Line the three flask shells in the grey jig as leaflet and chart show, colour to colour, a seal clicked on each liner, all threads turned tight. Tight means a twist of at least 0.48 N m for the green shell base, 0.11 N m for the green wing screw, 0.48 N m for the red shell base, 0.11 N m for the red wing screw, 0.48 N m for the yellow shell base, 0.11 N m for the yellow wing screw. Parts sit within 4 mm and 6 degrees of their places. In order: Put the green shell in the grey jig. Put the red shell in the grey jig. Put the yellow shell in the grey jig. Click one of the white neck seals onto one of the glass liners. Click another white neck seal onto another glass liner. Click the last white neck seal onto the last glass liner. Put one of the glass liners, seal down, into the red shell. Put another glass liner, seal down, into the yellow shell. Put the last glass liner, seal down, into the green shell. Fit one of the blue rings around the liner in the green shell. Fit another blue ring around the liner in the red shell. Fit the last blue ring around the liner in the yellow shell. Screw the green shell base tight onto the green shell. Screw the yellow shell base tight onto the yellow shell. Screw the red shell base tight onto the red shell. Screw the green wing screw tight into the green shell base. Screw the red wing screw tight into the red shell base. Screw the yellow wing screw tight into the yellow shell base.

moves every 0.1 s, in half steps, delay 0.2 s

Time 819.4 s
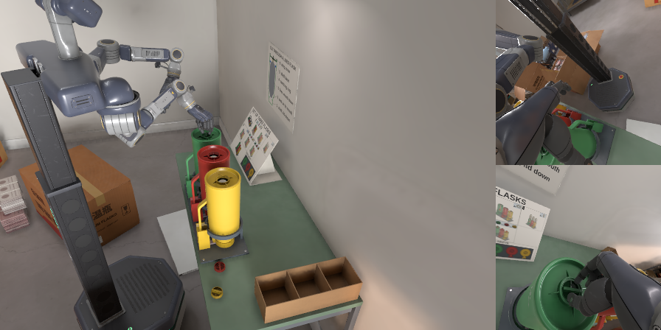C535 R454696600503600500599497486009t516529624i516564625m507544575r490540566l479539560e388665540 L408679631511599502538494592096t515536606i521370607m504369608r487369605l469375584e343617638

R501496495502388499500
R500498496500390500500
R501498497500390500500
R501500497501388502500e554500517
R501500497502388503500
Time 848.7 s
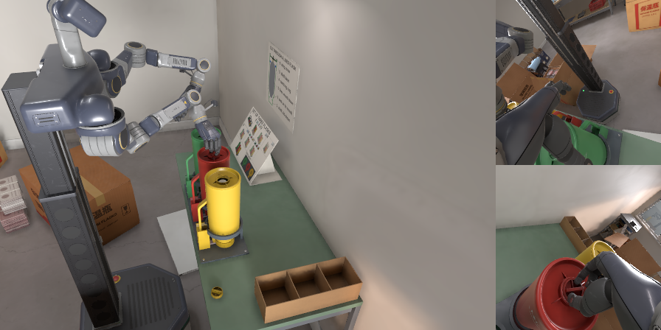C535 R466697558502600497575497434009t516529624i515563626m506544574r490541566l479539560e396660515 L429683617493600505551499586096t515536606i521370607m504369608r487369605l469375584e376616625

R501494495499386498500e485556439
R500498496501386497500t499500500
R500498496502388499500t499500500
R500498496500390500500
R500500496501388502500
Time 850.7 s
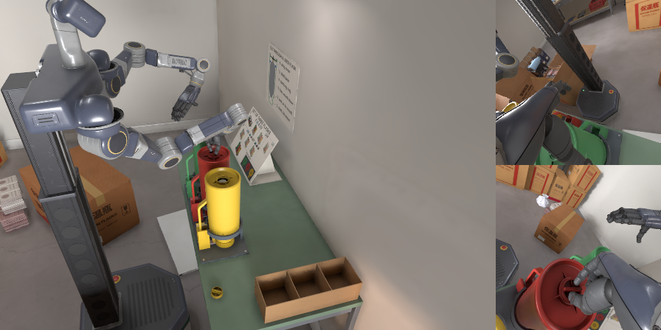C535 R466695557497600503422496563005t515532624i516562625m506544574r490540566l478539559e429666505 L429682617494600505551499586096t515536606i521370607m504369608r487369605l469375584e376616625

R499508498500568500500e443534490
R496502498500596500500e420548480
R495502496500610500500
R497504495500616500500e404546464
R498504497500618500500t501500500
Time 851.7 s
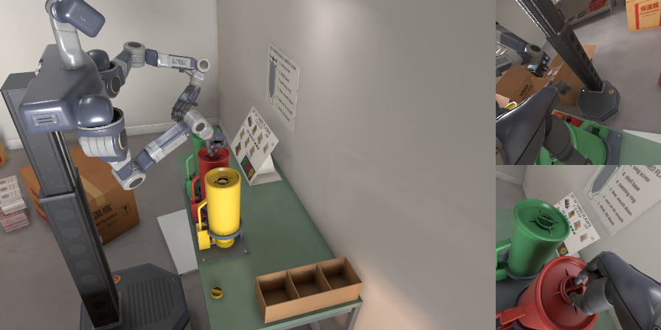C535 R466697557501600503562497578006t514532624i516562625m506544575r490540566l478539559e395681494 L429682617494600505551499586096t515536606i521370607m504369608r487369605l469375584e376616625

R500502500499616498500i499500500
R500502500499618498500t501500501
R500502500497618499500
R502502499497616499500
R502502499497608499500e570408570
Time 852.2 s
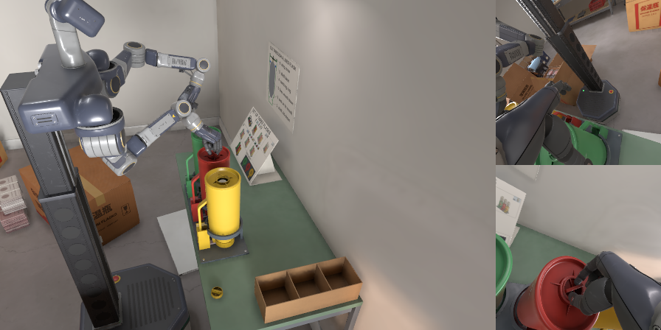C535 R466698557503600500598497483006t515532624i515562625m506544575r490540566l478539559e389671505 L429682617494600505551499586096t515536606i521370607m504369608r487369605l469375584e376616625

R502500496497578499500t501497500i500502500
R500496496499518498500
R499494494499462498500
R495488496500420500500
R495482496500396500500t499500500e438568444
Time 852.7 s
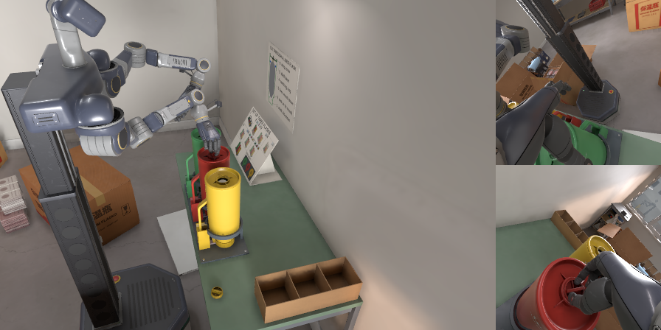C535 R467697558502600497561497421008t515530625i515563625m506544575r490540566l478539559e400655518 L429683617493600505551499586096t515536606i521370607m504369608r487369605l469375584e376616625

R497486495500386500500
R500490496500386500500
R502494496502386499500
R502498496502388499500
R500498496502390499500
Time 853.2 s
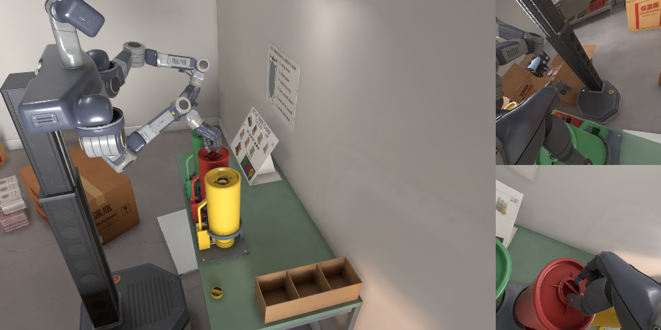C535 R466695557503600500600497502009t515529625i515564625m506544575r490540566l478539559e387672503 L428682617494600505550499586096t515536606i521370607m504369608r487369605l469375584e376616625

R500498496502388499500e546516491
R500500496500386500500
R500500496501384502500t500503500i500499500
R501500497501382502500t501507498i501495498m500500499r500500499e589472536
R501498497501382502500t500502500i500499500r499500500
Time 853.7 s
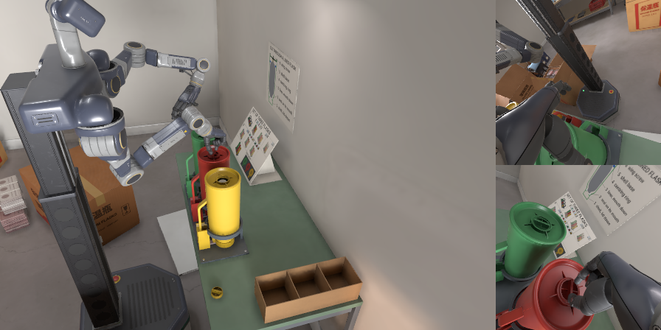C535 R466694557502600503547496588009t515529625i515564625m506544575r490540566l478539559e397679497 L429682617494600505551499586096t515536606i521370607m504369608r487369605l469375584e376616625

R499498498502382503500r499500500
R500498496501388502500r500500501e601446528
R501500495501412502500t500499500m500500501
R500502496499438503500
R499502494498468501500i500499500
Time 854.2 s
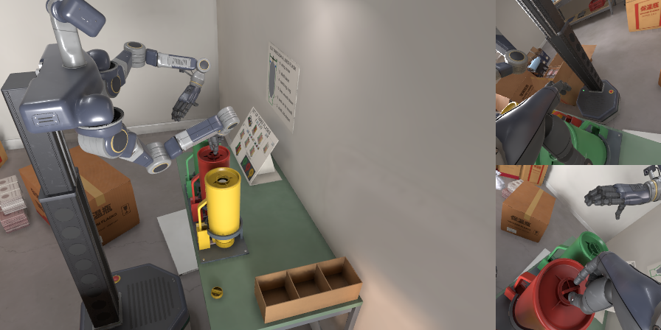C535 R467695558498600504443496582006t515532625i516562625m506544574r490540566l478539559e421670505 L429683617494600505551499586096t515536606i521370607m504369608r487369605l469375584e376616625

hold
hold
hold
R501510497501508502500
R501518497501520502500
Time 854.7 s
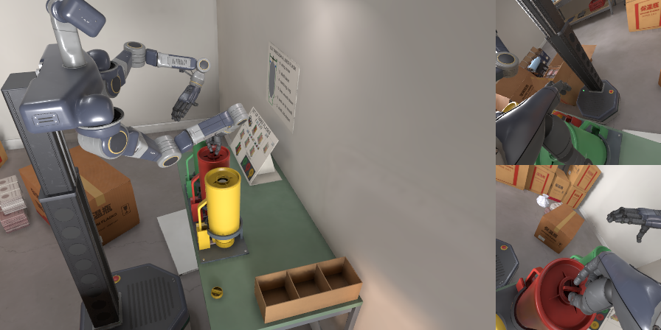C535 R467695557497600502422496563006t515532625i516562625m506544575r490540567l478539559e428665506 L429682617494600505551499586096t515536606i521370607m504369608r487369605l469375584e376616625

R498514497500552500500
R496504498499584498500e426542486
R495504496500604500500
R495504496500614500500
R496504498498618501500e402540465
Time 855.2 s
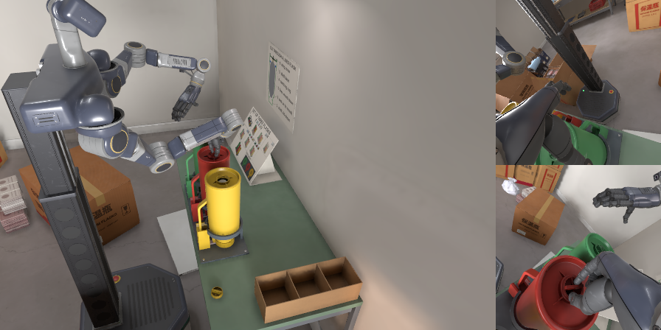C535 R467698557498600504451496587006t514531624i516562625m506544575r490540567l478539559e419671504 L429682617493600505551499586096t515536606i521370607m504369608r487369605l469375584e376616625

R499504498500618500500
R499504498500614500500e421516473
R499504498499610498500t502501500
R497504499499608498500
R497504499499606498500
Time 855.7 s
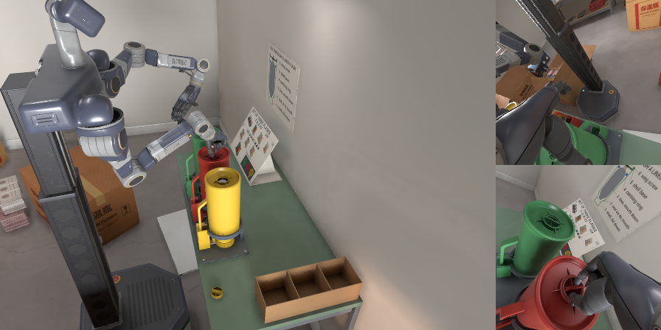C535 R467698557501600503553497585007t514531624i516562625m506544575r490540567l478539559e395680496 L429682617494600505551499586096t515536606i521370607m504369608r487369605l469375584e376616625

R498504501499608498500t502501500
R498504501499612498500e489446556
R500504500499614498500
R500504500499616498500t503502500
R502504499497614499500
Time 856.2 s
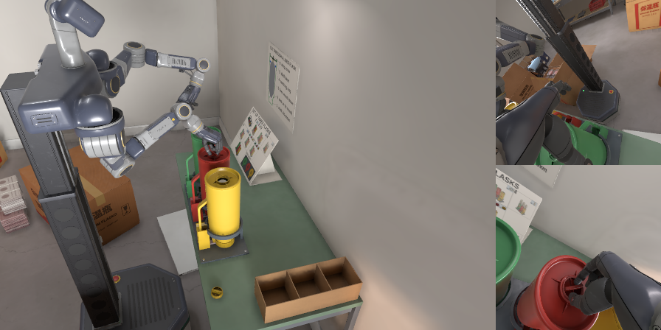C535 R466698557502600501600498499007t514531624i516562625m506544575r490540567l478539559e386672503 L429682617494600505551499586096t515536606i521370607m504369608r487369605l469375584e376616625

R502504496497606499500
R502500496496568498500t502499500i499502500
R501496495497506499500t502498500e504488507
R499492494500450500500
R494486494502414499500t499498500i500501500
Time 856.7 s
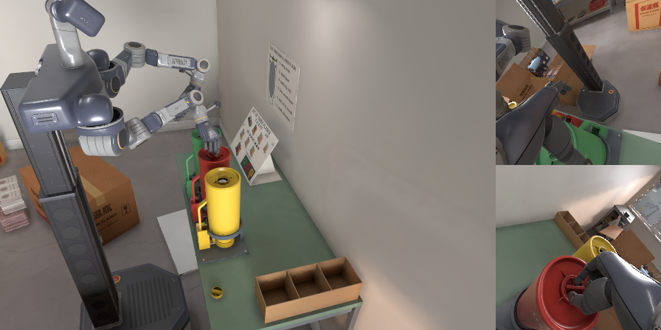C535 R467698558502600497559496420006t516532624i515562625m506544575r490540567l478539559e400654519 L429683617493600505551499586096t515536606i521370607m504369608r487369605l469375584e376616625

R493484497502394499500t498499500i500501500
R498486497500386500500e455564436
R501490497499386498500e474554441
R502496496501390497500e494548450
R500498496502392499500
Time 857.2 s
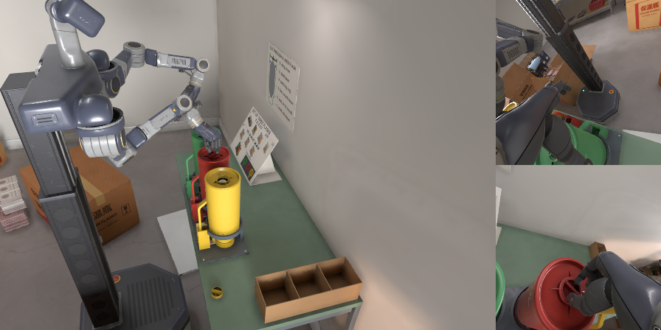C535 R466695557503600500599497485009t516530624i515563625m506544575r490540567l478539559e386669507 L428682617494600505550499586096t515536606i521370607m504369608r487369605l469375584e376616625

R500498496502394499500
R500498496502394499500
R500500496501390502500
R501500497501384502500t500501500i500499500r500500499e579486527
R501500497501382502500t500507498i501494498m500500499
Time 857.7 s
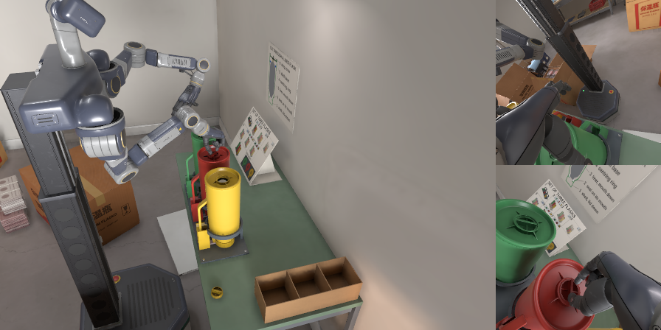C535 R466695557503600503565496576009t515530624i515563625m506544575r490540567l478539559e391678498 L429682617494600505551499586096t515536606i521370607m504369608r487369605l469375584e376616625

R499500498501382502500t500508498i501492498m500500497r500500497l501500498
R501500497501382502500t500499500i500501500m500500499r500500501l501500501e604452534
R500498496501386502500t500504499i500496499m500500499r500500499l501500500
R499500494501410502500t501511496i502489496m500500497r500501498l500500498
R500504493499440503500t502517494i503484494r500500497
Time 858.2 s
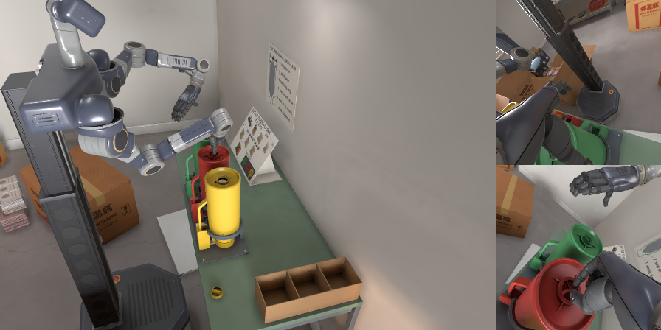C535 R467695558499600504462496592000t515536623i516558624m506544573r490540565l479539558e415672505 L429683617494600505551499586096t515536606i521370607m504369608r487369605l469375584e376616625

R500502496499470503500t500494502i499507502m500500502r500500501l500500501
R500498496500490500500m500499503l500500502
Rt499491503
Rm500500501r500500501l500500501
R498500497500506500500
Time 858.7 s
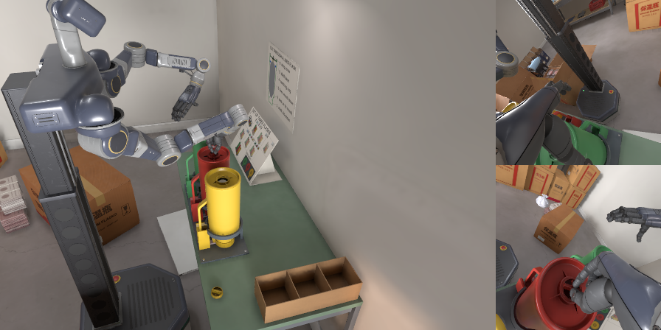C535 R467696557497600503422495563000t516536623i516558624m507544573r490540565l479539558e428665507 L429683617494600505551499586096t515536606i521370607m504369608r487369605l469375584e376616625

R497498499500530500500
R497496499500550500500
R498506497500538500500
R498518497500520500500e482512497
R499516498500534500500e467516496
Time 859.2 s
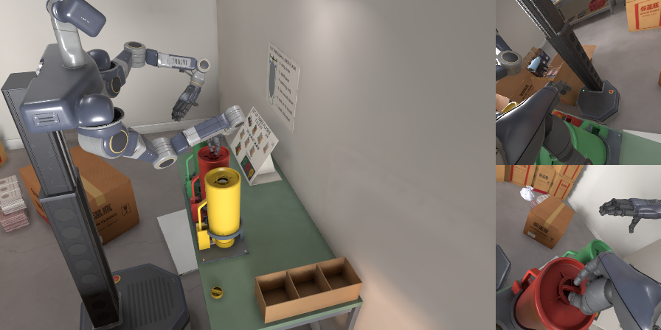C535 R467696557497600503436496577006t515532624i516561625m507544574r490540566l478539559e423668506 L429683617493600505551499586096t515536606i521370607m504369608r487369605l469375584e376616625

R499506498500560500500e446526488
R496504498500588500500
R495504496500608500500t501500500e406540467
R495504496500616500500
R496504498500616500500t502500500i499501501
